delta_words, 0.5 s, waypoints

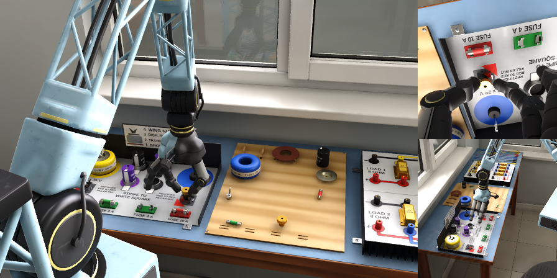R -101 797 1062, -4 100 2, -89 -5 45, 23, tips 0 -25 176, 30 94 176, 0 21 178, -30 98 175. Base. Camera 841, -2 52 85, 100 4 0

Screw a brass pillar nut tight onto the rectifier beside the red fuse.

R left 39 up 5 away 8 tipaway 1 tipleft 2 open 11t500495500i500526485m500506500r500521486 B500500500
